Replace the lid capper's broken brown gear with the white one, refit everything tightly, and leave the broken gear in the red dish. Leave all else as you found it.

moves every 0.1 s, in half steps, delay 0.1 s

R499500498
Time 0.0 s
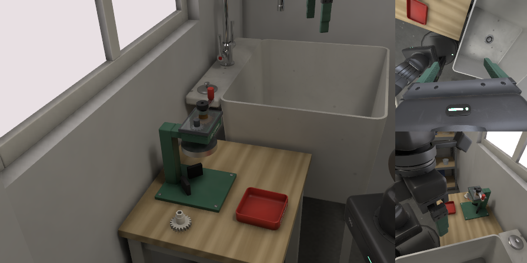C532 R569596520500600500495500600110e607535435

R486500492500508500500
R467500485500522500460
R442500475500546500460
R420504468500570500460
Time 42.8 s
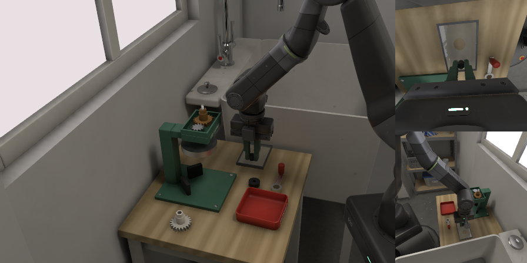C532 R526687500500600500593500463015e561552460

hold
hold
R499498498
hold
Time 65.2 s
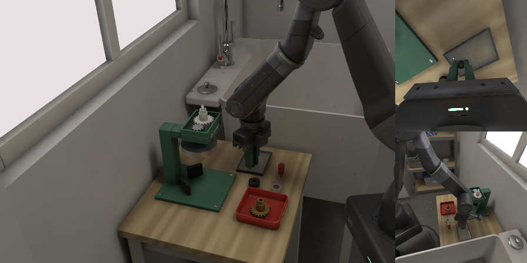C532 R526692500500600500573500568015e557554462

R502444489
R502418478
R502402470
R496398467
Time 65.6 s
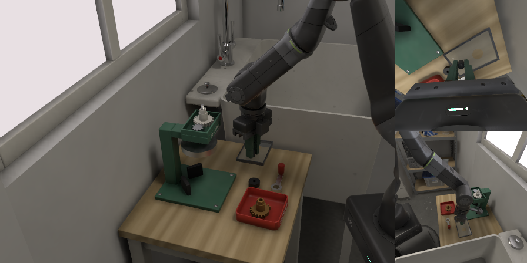C532 R526678497500600500573500568015e565549456

R492396467
R488398466
R479400465
R473400467
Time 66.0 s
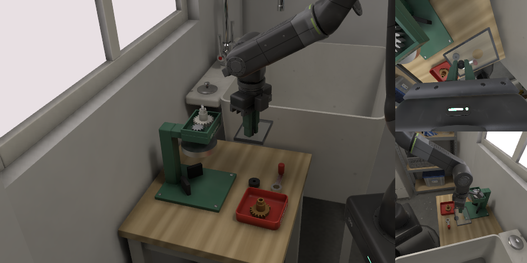C532 R524656490500600500573500568015e579541445

R465402468
R459406468
R449412472
R437418474500498500500
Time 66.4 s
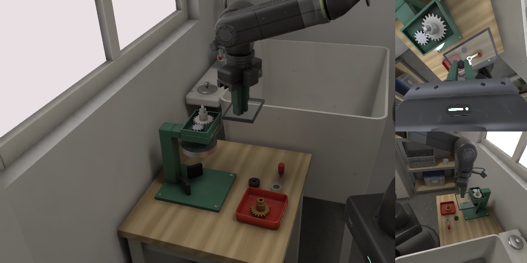C532 R515635483500600500573500568015e587538439

R423432477
R413450483
R414482491
R422512497
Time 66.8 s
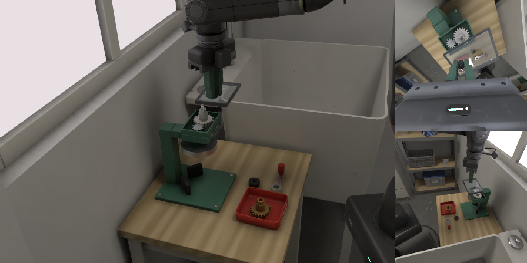C532 R501623479500600500573500569015e580540439

R451534499
R478540499
R497526499
R502508499
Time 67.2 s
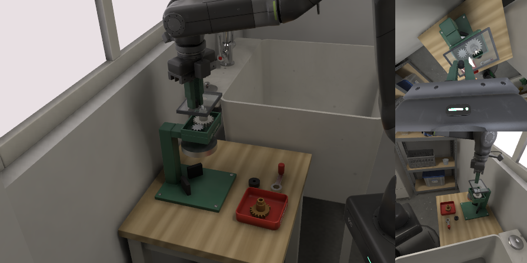C532 R489629479500600500573500569015e570544441

hold
hold
R502514499
R502530499
R502534499
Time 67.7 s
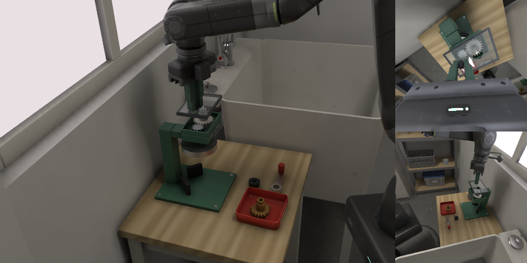C532 R489630479500600500573500569015e569544441

R502530499
R502526499501500502500
R502524499
R502518499
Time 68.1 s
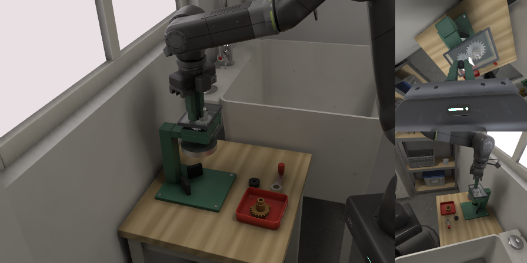C532 R489638479500600500573500569015e567545441

R502512499
R504510499
R504508499
R502504499
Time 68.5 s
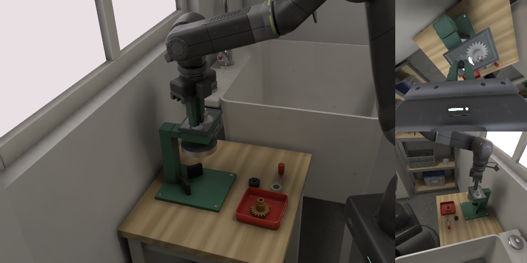C532 R489641479499600500573500569015e566545442

hold
hold
R502502499500500500518
hold
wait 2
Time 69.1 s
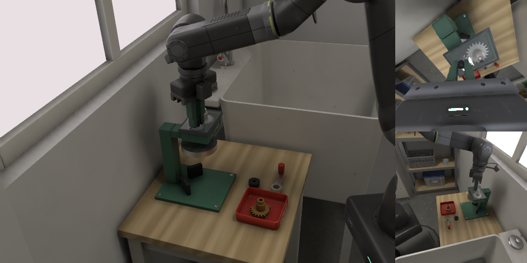C532 R489642479499600500573500569016e565546442

hold
hold
R502486499
R502468499
R515454499500504500500
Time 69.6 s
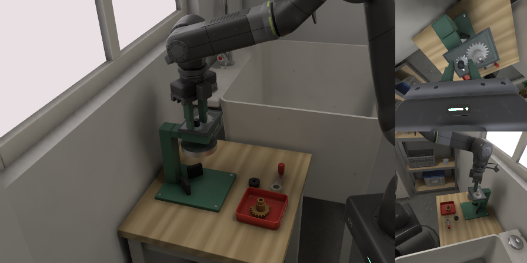C532 R489641479499600500573500569033e566546442

R538452499500512500500
R565464502500524500500
R588490502500534500500
R599516502500540500500
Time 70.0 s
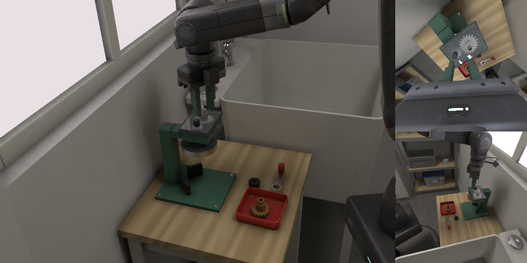C532 R496633480499600500579500562033e574542440

R597540503500544500500
R589556504500548500500
R582568502500552500500
R575576500500552500500
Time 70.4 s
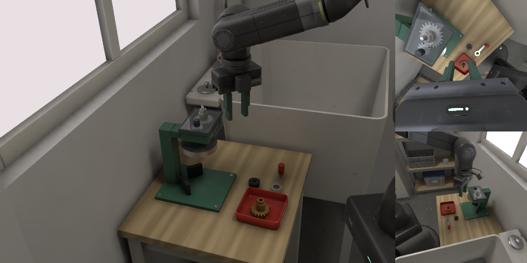C532 R516640480499600500594501533033e587538438

R569582502499552498500
R563586503499550498500
R558588502500548500500
R551590500500544500500
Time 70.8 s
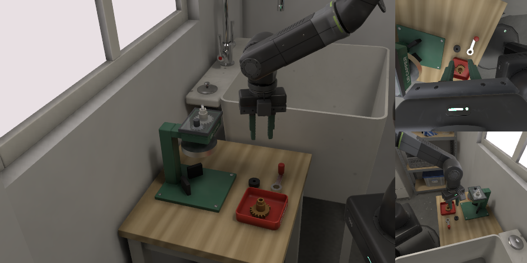C532 R531658481500600500600500495033e587538440

R547592500500538500500
R534584500500528500500
R522566501502516499500
R511542500502508499500
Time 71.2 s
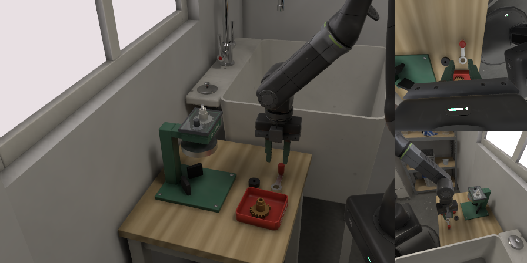C532 R541677481500600500594500467033e578541446

R504516499
hold
hold
R500522500
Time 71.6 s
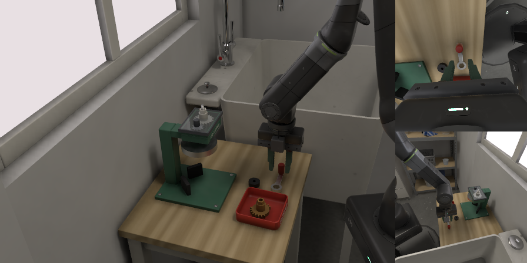C532 R542683482500600500593500463033e573543448

R500544500
R500554500
R499548498
R499528498
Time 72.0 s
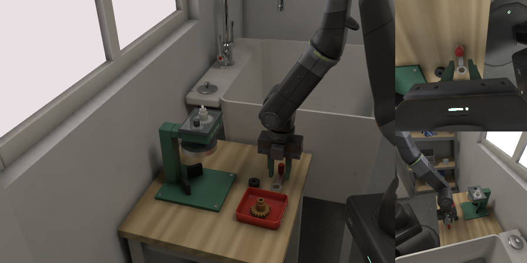C532 R542690482500600500593500464033e565547452

hold
R502498499
R502500499500500500468
hold
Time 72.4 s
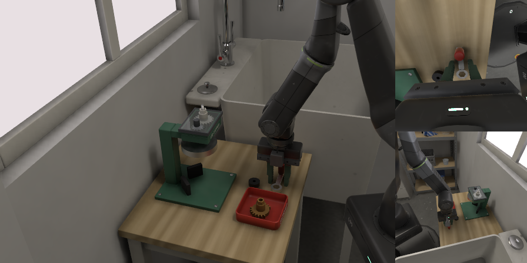C532 R542694482500600500593500464033e562550454

hold
hold
hold
hold
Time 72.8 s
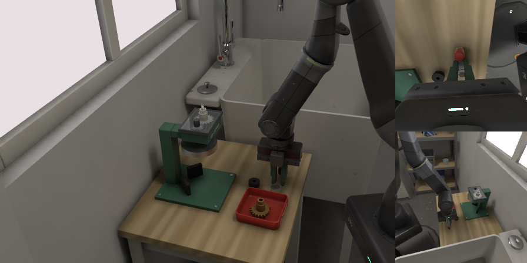C532 R542694482500600500593500464013e562550454

R502496499
R502486499
R499472498
R490446502
R482422504
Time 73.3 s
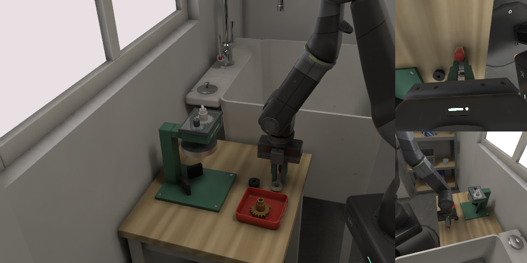C532 R542692482500600500593500464013e564548452

R475406507
R469402509
R466402511
R462404512
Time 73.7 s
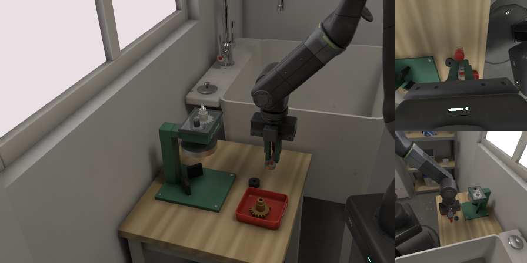C532 R537673483500600500593500464013e579541445

R460404513
R456406514
R452408513
R448412515
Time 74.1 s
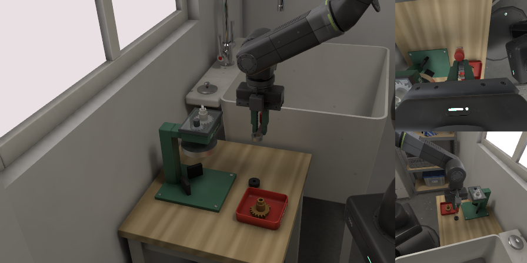C532 R528652486500600500593500464013e587538441

R442416517
R437420519
R429430522
R424444524
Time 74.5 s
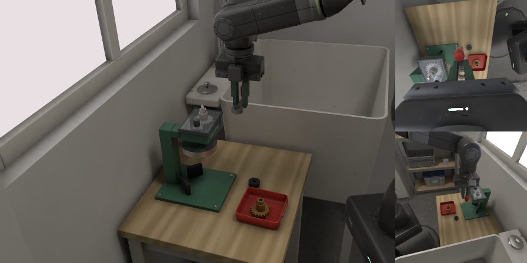C532 R515634490500600500593500464013e585539441

R422472525
R427500522
R451524516
R477534506
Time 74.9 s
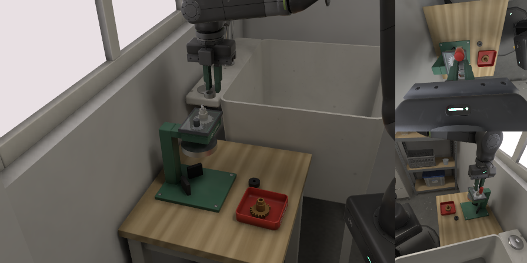C532 R499627495501600500593499464013e573543446

R494524500
hold
R504498499
hold
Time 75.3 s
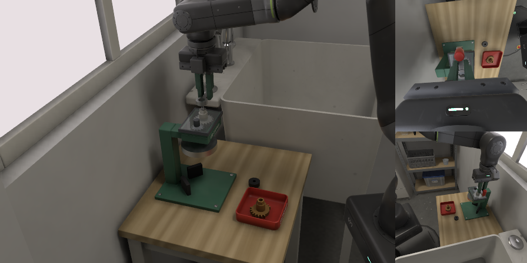C532 R495632496500600500593500464013e569545447

hold
hold
R502508499
R502516499
R501518497
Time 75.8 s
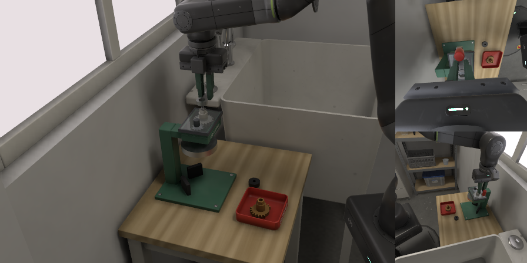C532 R496633496500600500593500464013e569545447

R501514497
R502508499
R502504499
R502502499
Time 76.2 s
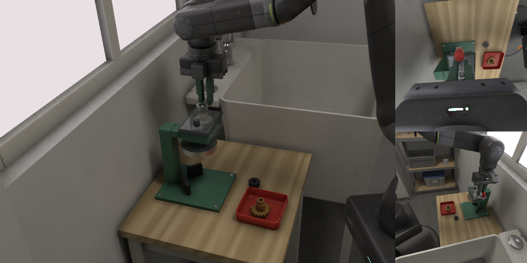C532 R495636496500600500593500464013e568545448

R501502497
R503502497
R503502497
R502504499
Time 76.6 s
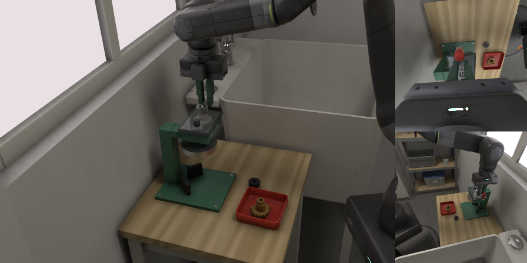C532 R495637496500600500593500464013e568546448

R502506499
R502506499
R502504499
R502504499
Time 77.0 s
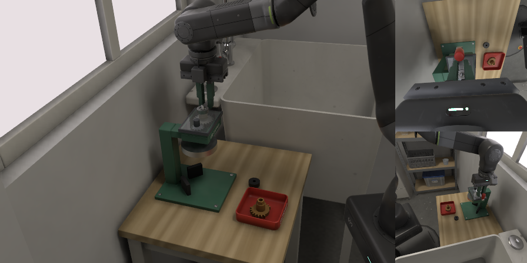C532 R496638496500600500593500464013e567546448

hold
hold
R501500497500500500513
hold
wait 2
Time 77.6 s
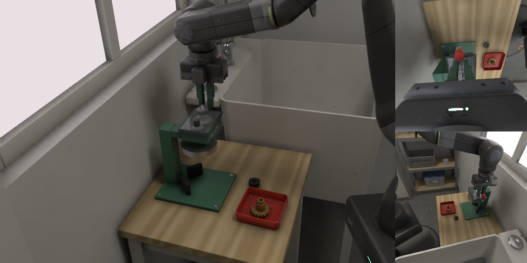C532 R495639496500600500593500464013e567546448

hold
hold
R504490499
R504478499
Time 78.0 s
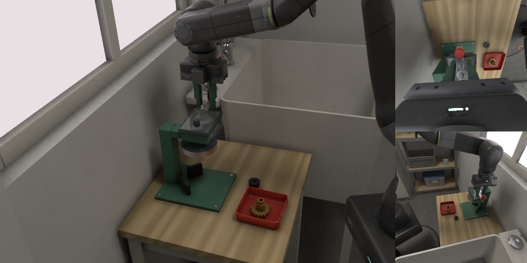C532 R495639496500600500593500464026e567546448

R509458495502490499500
R523440487500470500500
R542444476500452500522
R560470467500438500500
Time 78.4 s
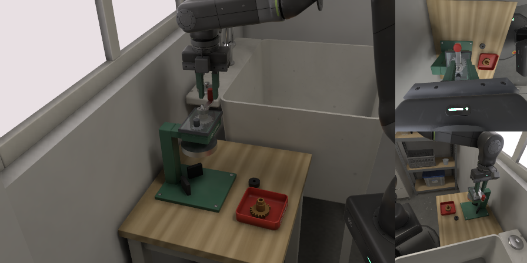C532 R499630494500600500598500478026e571544446

R569508462500426500500
R570544464500414500500
R560568467499406498500
R548578474499402498500
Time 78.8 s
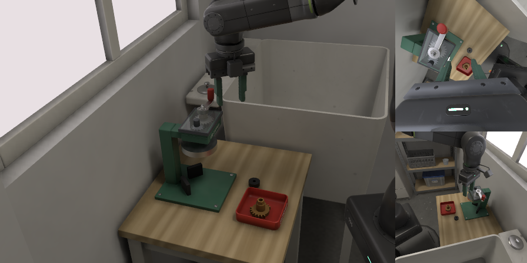C532 R513634487500600501594500535048e583539441

R539582479500400500500
R534586481500400500500
R528592483500402500500
R525596487500404500500
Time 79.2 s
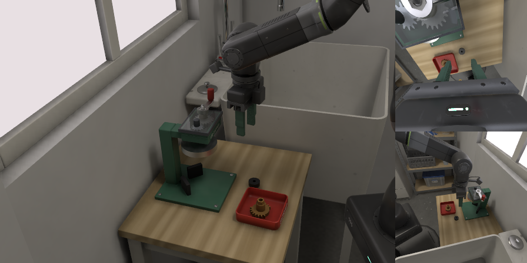C532 R521652483500600500545500589048e584539440

R522600490500408500500
R518602491500418500500
R512592493500438500500
R507570495500462500500
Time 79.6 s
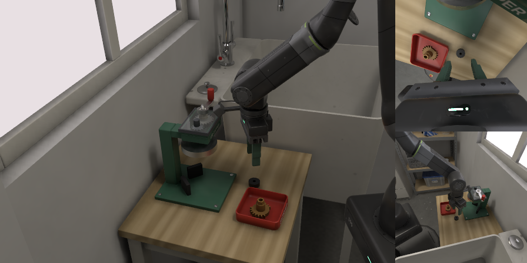C532 R525674481500600500483500599048e573543445

R503544497500480500500
hold
R502502499
hold
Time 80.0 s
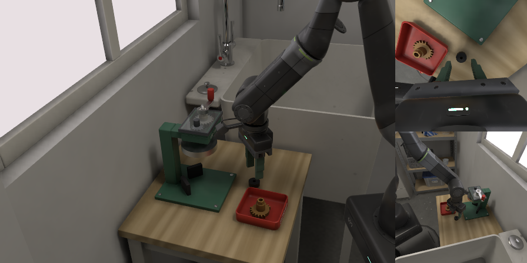C532 R525682480500600500470500595048e565547448

hold
R500520500
R500544500
R499554498
R499546498500500500460
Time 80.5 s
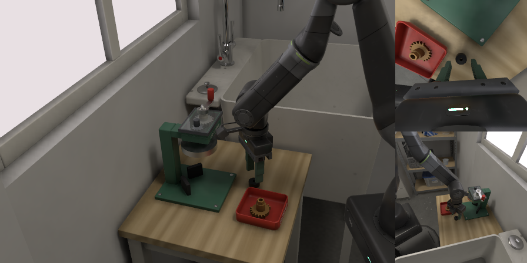C532 R525687481500600500471500596048e561549449

R502528499500500500460
R502508499501500502460
hold
R500498500502500499467
